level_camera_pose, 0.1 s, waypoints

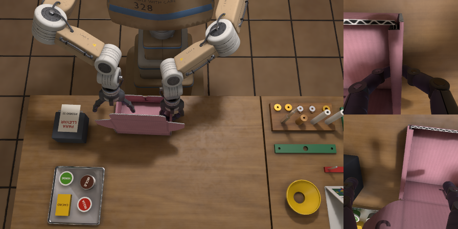R -221 1194 403, -8 98 -17, 100 9 1, 126, tips 0 -75 146, 0 74 146. L 7 1274 394, 1 98 -18, 100 0 1, 3, tips 0 6 145, 0 -14 146. Base. Camera 2103, 0 95 31, 100 0 0
R445799351492598483600509501126t500500500i500500500 L502818349501598482600500501003t500500500i500500500 B500500500

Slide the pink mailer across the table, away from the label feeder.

L502819349500598482600500502000t500482490i500527486 B513482563
